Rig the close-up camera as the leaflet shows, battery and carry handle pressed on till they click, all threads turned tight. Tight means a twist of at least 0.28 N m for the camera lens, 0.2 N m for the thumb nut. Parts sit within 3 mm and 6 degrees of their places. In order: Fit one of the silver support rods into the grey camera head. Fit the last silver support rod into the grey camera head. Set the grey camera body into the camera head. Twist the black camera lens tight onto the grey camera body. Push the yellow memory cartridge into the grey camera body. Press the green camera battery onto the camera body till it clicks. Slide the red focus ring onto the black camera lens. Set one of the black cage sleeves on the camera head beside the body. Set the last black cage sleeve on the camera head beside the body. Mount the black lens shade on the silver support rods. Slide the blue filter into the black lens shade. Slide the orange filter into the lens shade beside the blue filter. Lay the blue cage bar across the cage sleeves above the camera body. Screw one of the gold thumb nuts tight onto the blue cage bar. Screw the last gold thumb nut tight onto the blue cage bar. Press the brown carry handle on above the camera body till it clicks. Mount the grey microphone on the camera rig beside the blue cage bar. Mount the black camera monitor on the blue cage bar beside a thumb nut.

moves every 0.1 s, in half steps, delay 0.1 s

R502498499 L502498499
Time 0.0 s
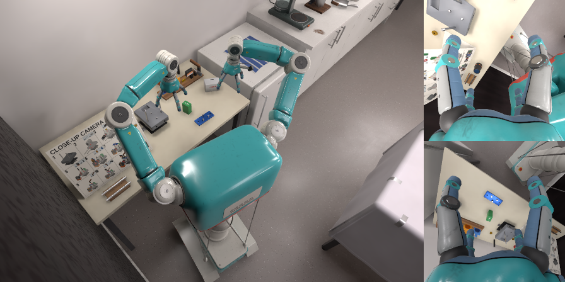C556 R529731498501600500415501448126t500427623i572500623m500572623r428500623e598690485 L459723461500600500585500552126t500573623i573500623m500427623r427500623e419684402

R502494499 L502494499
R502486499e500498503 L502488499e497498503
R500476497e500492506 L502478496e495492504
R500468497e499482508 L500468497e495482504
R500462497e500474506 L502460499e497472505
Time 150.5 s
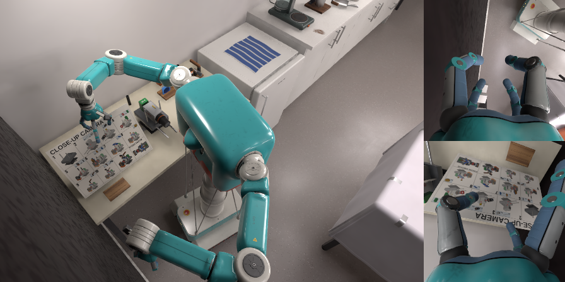C556 R381732428500600500403500475073t500457623i598500607m500543623r405500609e395701495 L456732297500600500478500598053t500533623i533500623m500467623r467500623e525687277

R480500523t500496501i472500516m500504500r525500514e509482522 B500500500
R460502547t500496500i463500516r534500514e516466541
R442504565t500497500i468500512m500503500r532500511e521470550
R434508572i480500504r520500504e519486544
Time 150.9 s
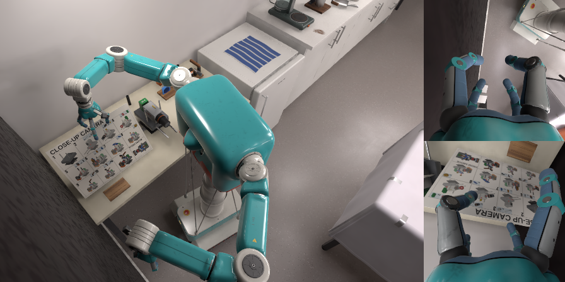C556 R375733434501600500403501475079t500454623i571500621m500546623r429500621e398696501 L456732297500600500478500598053t500533623i533500623m500467623r467500623e525687277

R431516577i485500501r515500501
R430518575i487500500r514500500
R432526572t500497500i494500500r505500500
R436534571t500509499i485500500m500482497r515500500
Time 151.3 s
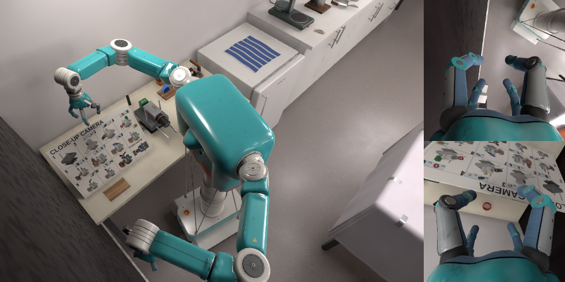C556 R362736448501600501403501475080t500453623i554500623m500546623r447500623e400696507 L456732297500600500478500598053t500533623i533500623m500467623r467500623e525687277

R439544568t500498500i496500500m500501500r504500500
R441552563501498502500t500497500i497500500m500501500r503500500
R444562558t500497500i502500500m500509501r497500500
R449568555r498500500
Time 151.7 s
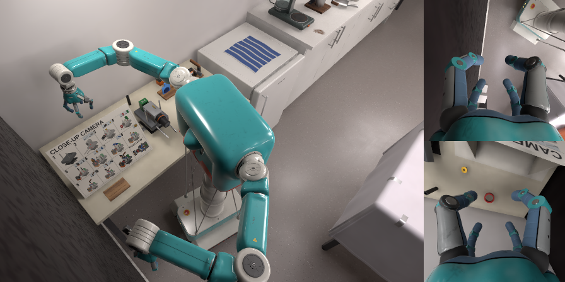C556 R346747464501600501403501474077t500452623i546500623m500543623r455500623e401701510 L456732297500600500478500598053t500533623i533500623m500467623r467500623e525687277

R456576548t500501500m500503500
R462582542
R468590534
R474592531
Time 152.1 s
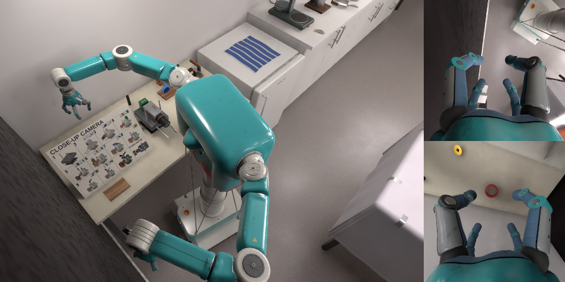C556 R337765474501600501403501474080t500453623i547500623m500547623r454500623e400710507 L456732297500600500478500598053t500533623i533500623m500467623r467500623e525687277

R480596525
R487598519
R491598513
R494594508
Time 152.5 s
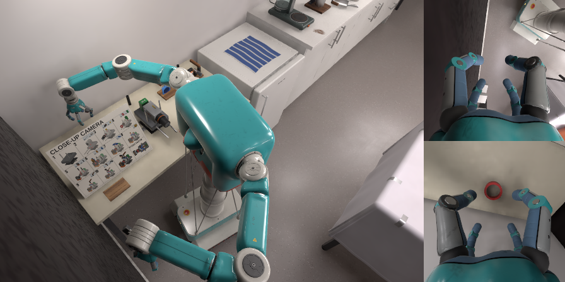C556 R333784478501600501403501474080t500453623i547500623m500547623r454500623e399718504 L456732297500600500478500598053t500533623i533500623m500467623r467500623e525687277

R497578503
R499560502
R501530502
R502508501
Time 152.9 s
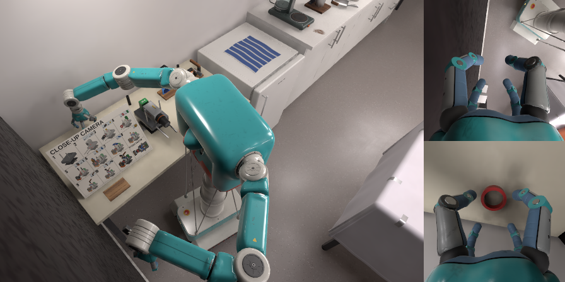C556 R332801479501600501403501474080t500453623i547500623m500547623r454500623e399727497 L456732297500600500478500598053t500533623i533500623m500467623r467500623e525687277

hold
hold
hold
hold
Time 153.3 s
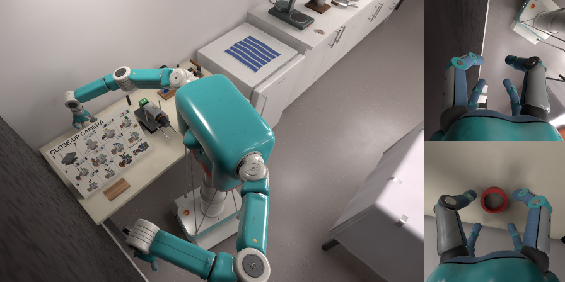C556 R332803480501600501403501474080t500453623i547500623m500547623r454500623e399728497 L456732297500600500478500598053t500533623i533500623m500467623r467500623e525687277

R500496500
R500494500
hold
hold
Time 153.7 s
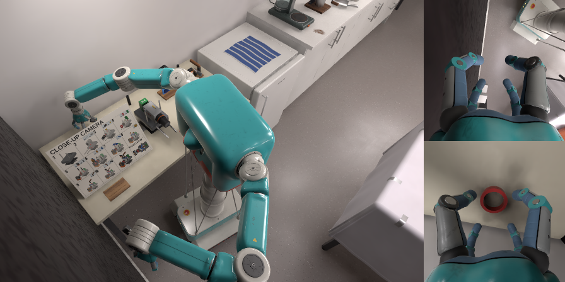C556 R332802479501600501403501474080t500453623i547500623m500547623r454500623e399728496 L456732297500600500478500598053t500533623i533500623m500467623r467500623e525687277

hold
R504512499
R508528498501500502500
R508534500
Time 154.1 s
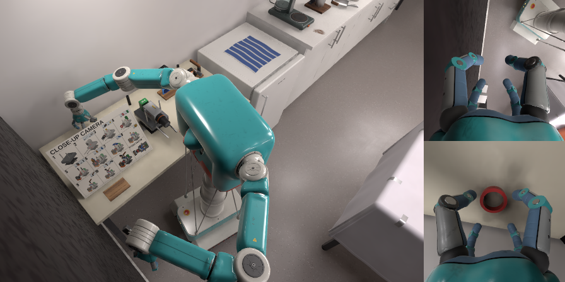C556 R332803479500600501403501474080t500453623i547500623m500547623r454500623e399728496 L456732297500600500478500598053t500533623i533500623m500467623r467500623e525687277

R504532501
R502528501
R502526499
R501514502
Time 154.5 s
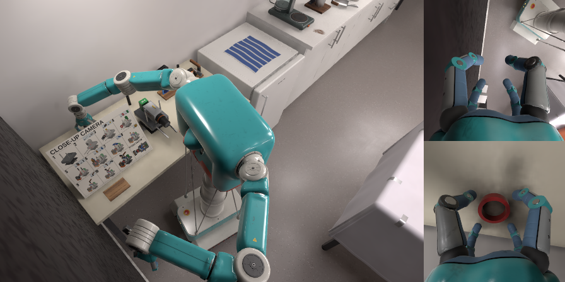C556 R333811479500600501403500474080t500453623i547500623m500547623r454500623e400733493 L456732297500600500478500598053t500533623i533500623m500467623r467500623e525687277

hold
hold
R502498499
hold
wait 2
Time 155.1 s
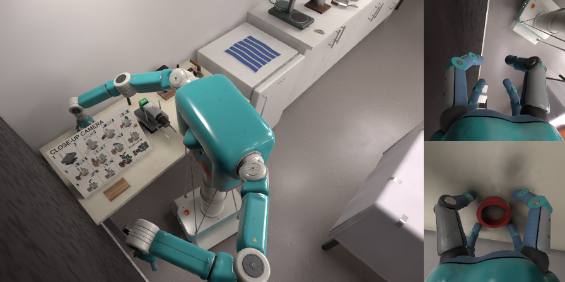C556 R333813479500600501403500474080t500453623i547500623m500547623r454500623e400733492 L456732297500600500478500598053t500533623i533500623m500467623r467500623e525687277

R502498501
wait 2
Rt500505500i495500500m500495500r505500500
hold
Rt500505500i495500500m500495500r505500500
Rt500505500i495500500m500495500r505500500
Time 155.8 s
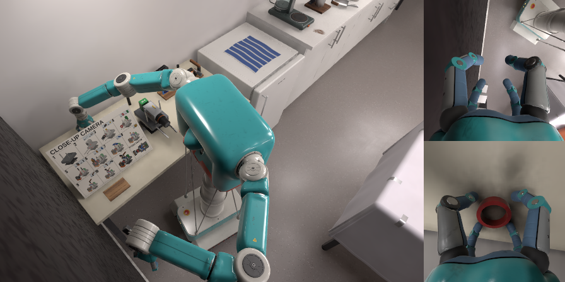C556 R333813479500600501403500474071t500458623i543500623m500543623r458500623e400733492 L456732297500600500478500598053t500533623i533500623m500467623r467500623e525687277

Rt500505500i495500500m500495500r505500500
Rt500505500i495500500m500495500r505500500
Rt500505500i495500500m500495500r505500500
Rt500505500i495500500m500495500r505500500
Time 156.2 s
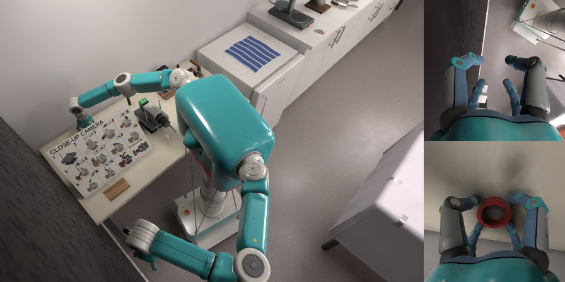C556 R333813479500600501403500474061t500463623i539500623m500538623r462500623e400733492 L456732297500600500478500598053t500533623i533500623m500467623r467500623e525687277

Rt500505500i495500500m500495500r505500500
Rt500505500i495500500m500495500r505500500
Rt500499500i495500500m500499500r501500500
Rt500499500i498500500
Rt500518493i476500491m500475490r525500490
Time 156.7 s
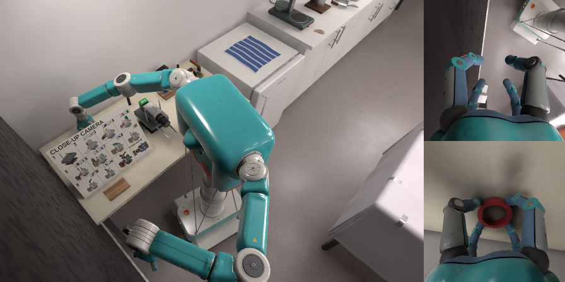C556 R333813479500600501403500474055t500466623i534500623m500535623r466500623e400733492 L456732297500600500478500598053t500533623i533500623m500467623r467500623e525687277

Rt500535482i456500473m500455472r545500472
Rt500543470i448500454m500447454r553500453
Rt500541471i449500456m500448456r552500455
Ri449500457
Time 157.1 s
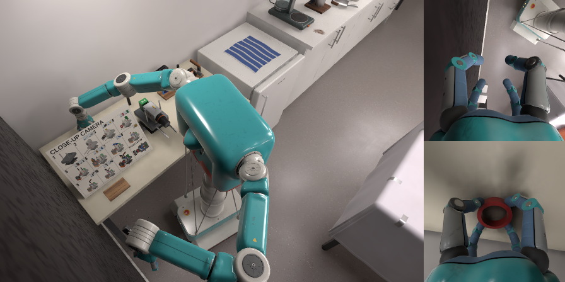C556 R333813479500600501403500474049t500470622i531500622m500532622r469500622e400734492 L456732297500600500478500598053t500533623i533500623m500467623r467500623e525687277

Rt500540472
hold
hold
R502470499
R504442499e499462538
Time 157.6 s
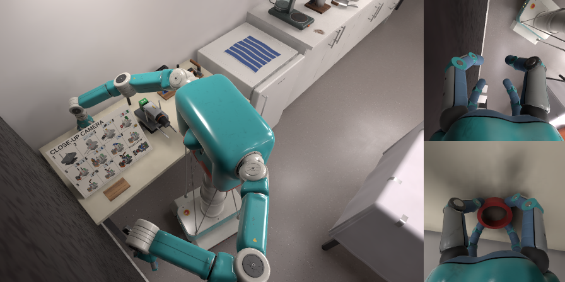C556 R333813479500600501403500474049t500470622i531500622m500532622r469500622e400734492 L456732297500600500478500598053t500533623i533500623m500467623r467500623e525687277

R509416495
R514404492
R515396487
R515394487
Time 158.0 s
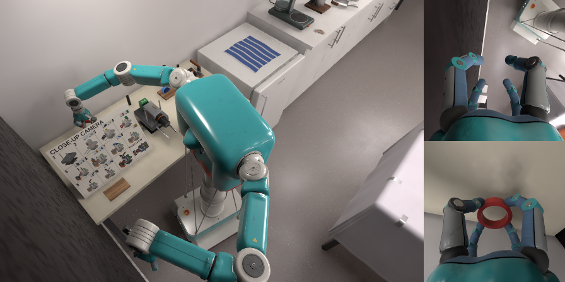C556 R335795478499600502403500474049t500470622i531500622m500532622r469500622e400724502 L456732297500600500478500598053t500533623i533500623m500467623r467500623e525687277

R515396487
R517394487
R517394487
R516396485
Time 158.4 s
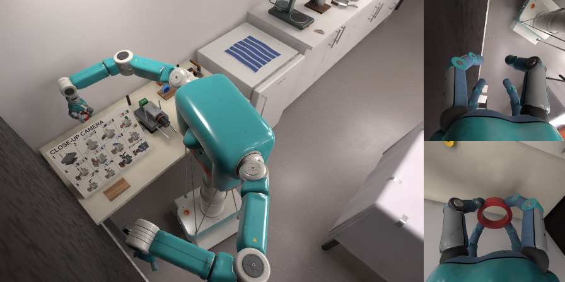C556 R338773475499600501403500474049t500470622i531500622m500532622r469500622e401713509 L456732297500600500478500598053t500533623i533500623m500467623r467500623e525687277

R516398485e502450508
R517400487
R516414489
R512434490499498498500
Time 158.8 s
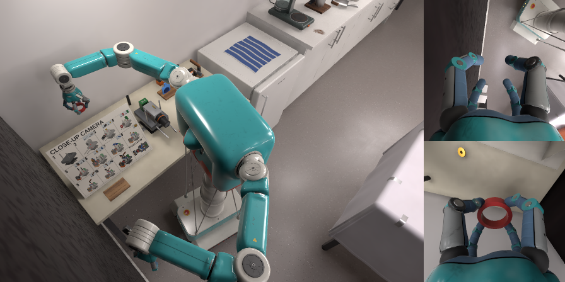C556 R342750471499600501403500474049t500470622i531500622m500532622r469500622e402702511 L456732297500600500478500598053t500533623i533500623m500467623r467500623e525687277

R507464496
R502486499500500500500
hold
hold
B499500499
